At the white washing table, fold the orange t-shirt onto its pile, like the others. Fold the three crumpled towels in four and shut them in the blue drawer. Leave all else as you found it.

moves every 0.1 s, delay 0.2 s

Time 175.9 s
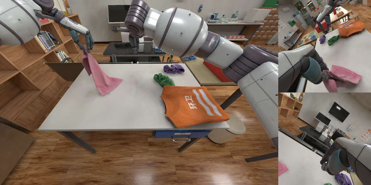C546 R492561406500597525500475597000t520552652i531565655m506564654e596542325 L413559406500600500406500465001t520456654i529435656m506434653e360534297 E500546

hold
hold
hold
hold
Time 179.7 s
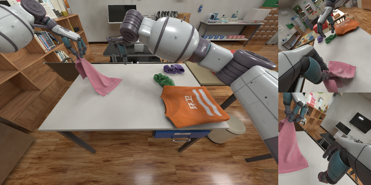C546 R472571397494598518461481590053t521521653i530595655m506594655e592547326 L397567404502600500405502470001t520456654i529435656m506434653e356538293 E500546

R477516491497485499500 L479513497501502499500
R477515491498486499500 L478514496500502499500
R477517492498487499500 L478516496500502499500
R476518492498488499500 L479516496500503500500
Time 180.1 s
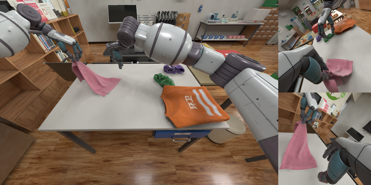C546 R462577393492599513442485580053t521521653i530595655m506594655e588550328 L389572403503600501404503473001t520456654i529435656m506434653e354540291 E500546

R477519492498489498500 L479516495500503499500
R477519492498489498500e483504504 L479516495500503499500
R478519492498490498500 L478518494500502499500
R478520493498490498500 L477519494500502500500
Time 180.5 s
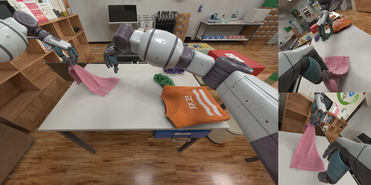C546 R452584389492599509429488569053t521521653i530595655m506594655e582554329 L380579401505600501403505477001t520456654i529435656m506434653e354543290 E500546

R478521493498490498500 L477519493500503500500
R478522493498489498500 L477520494500503499500e499503497
R479522493498489498500 L478520494500503499500
R479522494498490497500 L477521493500502499500
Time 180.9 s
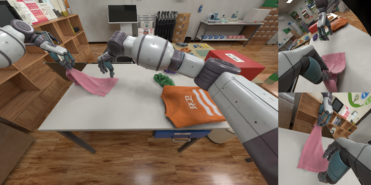C546 R444592386495600505419493559053t521521653i530595655m506594655e575556330 L371586398506600501402506480001t520456654i529435656m506434653e353546288 E500546

R480523494498490497500 L477521492500502499500
R481522494499491498500 L478520493500502499500
R484519495499492499500 L482517494500502500500
R488514497499494499500 L487514495500502500500
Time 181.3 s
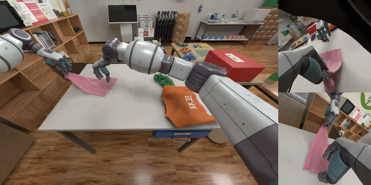C546 R435602383498600502411497546053t521521653i530595655m506594655e565560331 L362595396508600501402508483001t520456654i529435656m506434653e352548288 E500546

R492509498499496499500e490500501 L491509496
R496505499 L495505498
R498501499500499500500
R500500500
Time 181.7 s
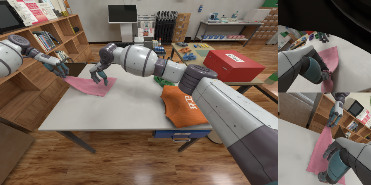C546 R430608381500600500407500538053t521521653i530595655m506594655e560562331 L356601393509600501401509486001t520456654i529435656m506434653e353550288 E500546

hold
hold
hold
hold
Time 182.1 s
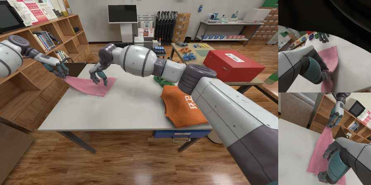C546 R429608381500600500407500537053t521521653i530595655m506594655e559562331 L356601393509600501401509486001t520456654i529435656m506434653e353551288 E500546

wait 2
R497502500500499500500
R494505500500498500500
R489509500500497500500
R486512501500496500500
R483516501500495500500
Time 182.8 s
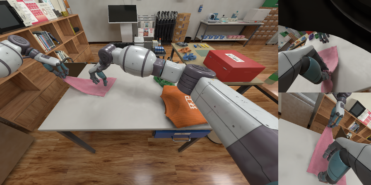C546 R428609381500600500407500536053t521521653i530595655m506594655e558563331 L356601393509600501401509486001t520456654i529435656m506434653e353551288 E500546

R484518501500495500500
R485520500500494500500
R488520501500494500500
R490522501500495500500
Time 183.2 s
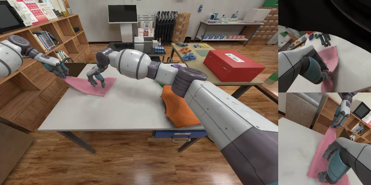C546 R422615381500600500404500530053t521521653i530595655m506594655e551566330 L356601393509600501401509486001t520456654i529435656m506434653e353551288 E500546

R493522501e491508497
R495521500
R497519500501499500500
R499516500
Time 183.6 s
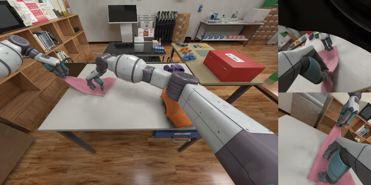C546 R418624382500600500403500523053t521521653i530595655m506594655e545570329 L356601393509600501401509486001t520456654i529435656m506434653e353551288 E500546

R499511501
R500505501
hold
hold
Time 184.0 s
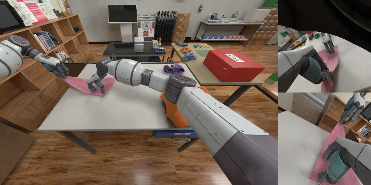C546 R417630382500600500403500522053t521521653i530595655m506594655e544573328 L356601393509600501401509486001t520456654i529435656m506434653e353551288 E500546

hold
R500501500
R500502500
R500503500
R500503500
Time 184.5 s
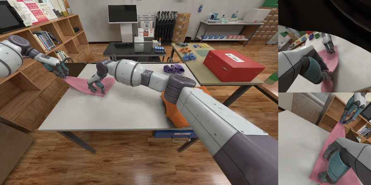C546 R417631382500600500403500522053t521521653i530595655m506594655e544574328 L356601393509600501401509486001t520456654i529435656m506434653e353551288 E500546

R500504500
R500504500
R500504500
R500503500
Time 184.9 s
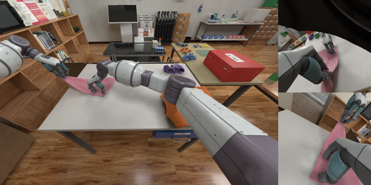C546 R417632382500600500403500522053t521521653i530595655m506594655e543574328 L356601393509600501401509486001t520456654i529435656m506434653e353551288 E500546

R500503500
R500504500
hold
hold
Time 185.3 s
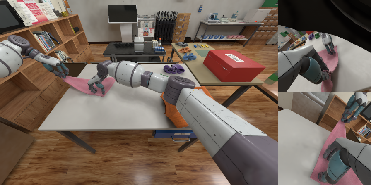C546 R417633382500600500403500522053t521521653i530595655m506594655e543575328 L356601393509600501401509486001t520456654i529435656m506434653e353551288 E500546

Ri500499500
Rt500501500
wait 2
Rt500504500i500496500m500497500
Rt500505500i500495500m500495500
Rt500505500i500495500m500495500
Rt500504500i500494500m500495500
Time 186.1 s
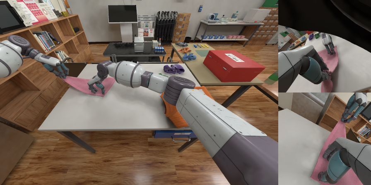C546 R417633382500600501403500522050t521523653i530593655m506593654e543575328 L356601393509600501401509486001t520456654i529435656m506434653e353551288 E500546

R500504500t500504500i500494500m500495500
Rt500504500i500494500m500495500
Rt500504500i500494500m500495500
Rt500504500i500494500m500495500
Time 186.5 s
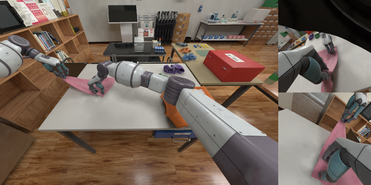C546 R417633382500600501403500522040t521527653i530588655m506587654e543575328 L356601393509600501401509486001t520456654i529435656m506434653e353551288 E500546

R501504500t500505500i500493500m500495500
Rt500505500i500493500m500495500
Rt500505500i500493500m500495500
R501503500t500505500i500492499m500495500
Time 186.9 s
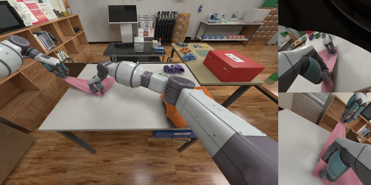C546 R417633382500600501403499522030t521531653i529582655m506581655e543575328 L356601393509600501401509486001t520456654i529435656m506434653e353551288 E500546

R501504500t500505500i500492499m500495500
Rt500505500i500492499m500494500
Rt500506500m500494500
Rt500506500i500494500m500494500
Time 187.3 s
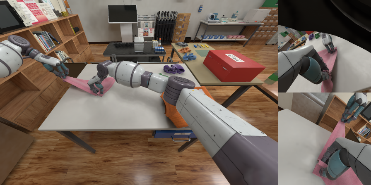C546 R417633382500600501403500522019t521536654i529575655m506576655e543575328 L356601393509600501401509486001t520456654i529434656m506434653e353551288 E500546

Rt500506500i500493500m500494500
Rt500507499i500493499m500494499
Rt501507499i500497498m500493499
Rt501507499m500493499
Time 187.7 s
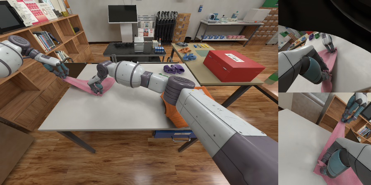C546 R417633382500600501403500522009t521541654i530571656m506570655e543575328 L356601393509600501401509486001t520456654i529434656m506434653e353551288 E500546

Rt501506500i500499499
Rt501505499i500495499m500497499
Rt502515495i500487497m501494497
Rt503525490i499480493m501490495
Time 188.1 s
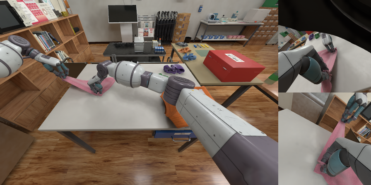C546 R417633382500600501403500522004t521545654i530571655m505566656e543575328 L356601393509600501401509486001t520456654i529434656m506434653e353551288 E500546

Rt504528488i499479491m501489494
Rt503527489
hold
Ri500480492m501490495
hold
R501504500
Rt503527489
hold
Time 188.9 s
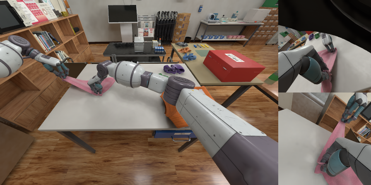C546 R417633382500600501403500522000t521547653i531568655m505564654e543575328 L356601393509600501401509486001t520456654i529434656m506434653e353551288 E500546

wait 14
R501500500 L499497501
R502495500499499500500 L500495501501500500500
R503488501 L501492501
R504482502 L502490501
R504477503 L504487502
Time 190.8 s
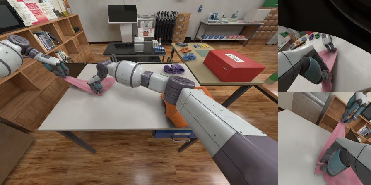C546 R417632382499600500402499522000t522547653i531567655m505564654e543575328 L356600393509600501401509486001t520456654i529434656m506434653e353550288 E500546

R506476504 L506487502
R508476505500499500500 L508487503
R510477506e508487504 L509488504
R511478507e508486504 L511487505
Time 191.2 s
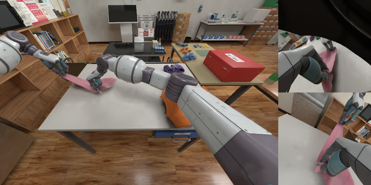C546 R419623384499600500402500522000t522547653i531567655m505564654e545571329 L358596394509600502401509486001t520456654i529435656m506434653e353549288 E500546

R513478508500499500500 L513487506
R515478509 L514487506
R517480510499499500500 L516489506500500501500e502493504
R519480512500499501500 L517489507
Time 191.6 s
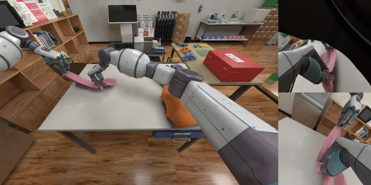C546 R424614387499600500402499520000t522547653i531567655m505564654e548566330 L362591396509600502401509486001t520456654i529435656m506434653e353547289 E500546

R520480512500499501500 L517488507
R521481512500499500500 L517488507
R521481512 L518489507
R522482512500499500500 L518490508
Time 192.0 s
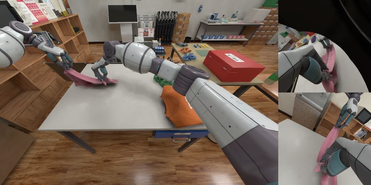C546 R431606391498600500402498519000t522547653i531567655m505564654e553563331 L369586399508600502401508486001t520456654i529435656m506434653e355545291 E500546

R523482512500499501500e516490501 L518490508
R523482512 L519489508
R523482512500499500500 L520489507
R522484511500499500500 L519490507
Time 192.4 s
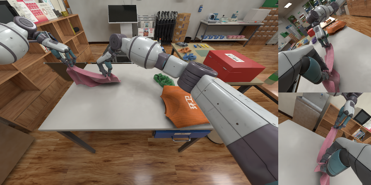C546 R440598396497600500402497518000t522547653i531567655m505564654e559560332 L376582402508600501401508486001t520456654i529435656m506434653e357544293 E500546

R521485511 L519491507e505493506
R520485511 L518491508e506492506
R521484511500499500500 L518491507500500501500e507496508
R521484510500499501500 L518492507e507497507
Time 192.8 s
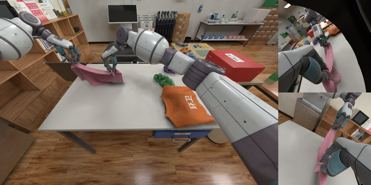C546 R449592401497600500401497517000t522547653i531567655m505564654e564557332 L384577405508600501401508486001t520456654i529435656m506434653e359542296 E500546

R521486510 L519493507
R522486510 L520492507
R522485511 L520492507
R522486510500499500500 L520492507
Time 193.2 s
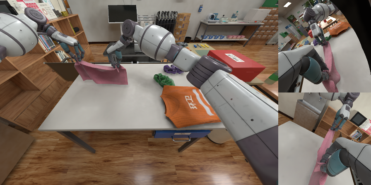C546 R457586405496600500401496516000t522547653i532567655m505564654e568554332 L392574408507600501401507486001t520456654i529435656m506434653e362540299 E500546

R521486510e509491499 L520492507
R523486510e510491499 L521492507
R524487510500500500500e510492499 L521492507
R523488510500499501500e509494499 L522493508
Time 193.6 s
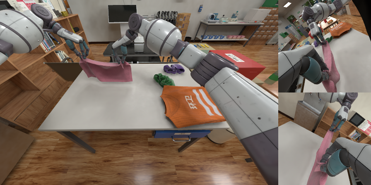C546 R466580409496600500401496515000t522547653i532567655m505564654e571551331 L400571411507600501401507486001t520456654i529435656m506434653e366539302 E500546

R523488511e508493499 L522494508
R524488511e508494498 L522494508
R524487510e507493499 L523493507
R525488510500500500500e508494498 L523493507
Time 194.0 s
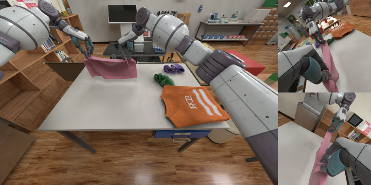C546 R476575413495600500401495514000t522547653i532567655m505564654e575548331 L409568414507600501401507486001t520456654i529435656m506434653e370538306 E500546

R525489510500499500500e508492498 L523494507
R525489510 L523494508
R525490510 L522495508
R523491509500500500500 L521496507
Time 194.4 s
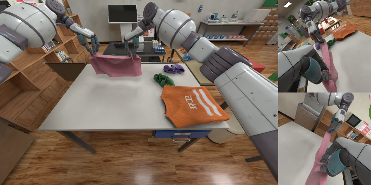C546 R486570418494600500401494514000t522547653i532567655m505564654e578546331 L418566417507600501401507486001t520456654i529435656m506434653e374537310 E500546

R520492508 L519496506
R515494506 L514497505
R510496504500499500500 L510498503
R505498502 L505499501
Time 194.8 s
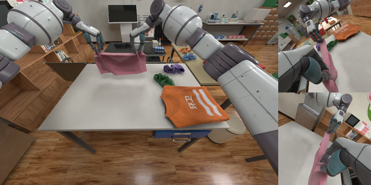C546 R495566421494600500401494514000t522547653i532567655m505564654e580544330 L426564420507600501401507486001t520456654i529435656m506434653e379536313 E500546

hold
R500500500
L499500500
Le499496499
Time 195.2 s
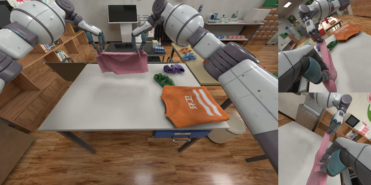C546 R497566422494600500401494513000t522547653i532567655m505564654e581543330 L428563421507600502401507486001t520456654i529435656m506434653e381536314 E500546

hold
hold
hold
hold
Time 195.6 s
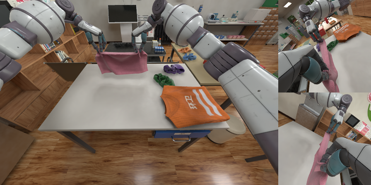C546 R497566422494600500401494513000t522547653i532567655m505564654e581543330 L428564421507600502401507486001t520456654i529435656m506434653e381535314 E500546

L500500500
hold
hold
hold
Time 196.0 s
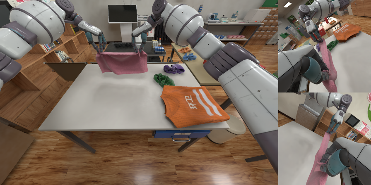C546 R497566422494600500401494513000t522547653i532567655m505564654e581543330 L428564421507600502401507486001t520456654i529435656m506434653e381535314 E500546

hold
hold
hold
hold
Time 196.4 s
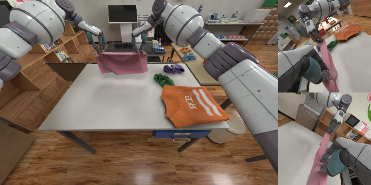C546 R497566422494600500401494513000t522547653i532567655m505564654e581543330 L428564421507600502401507486001t520456654i529435656m506434653e381535314 E500546

R500503500 L500504500
R500507499 L500508499
R500513498 L500514499500501501500
R500516497500499499500 L500518498
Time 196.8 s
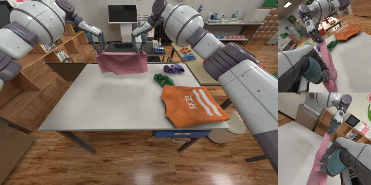C546 R497567422494600500401494513000t522547653i532567655m505564654e581543330 L428565421507600502401507486001t520456654i529435656m506434653e381535314 E500546

R499520495 L501523497499501502500
R499522494501499499500e508511497 L500524495499501502500
R500523493501499499500e509511497 L501524493
R501521492500498499500e508510497 L500523492500501501500
